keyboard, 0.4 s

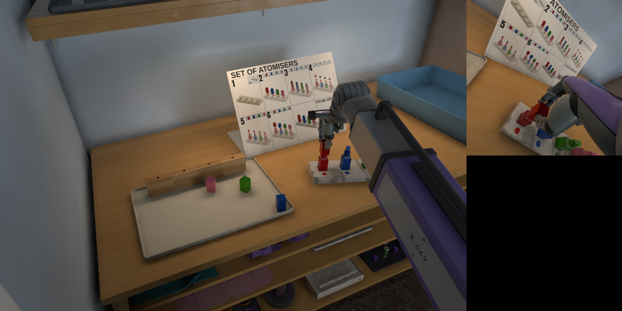R 248 540 823, 1 100 1, -1 -1 100, 19, tips 14 30 122, 23 64 123, 6 64 123, -8 28 65, -17 31 56. Base. Camera 1466, -3 57 82, 100 5 0

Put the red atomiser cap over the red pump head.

> f11 x15
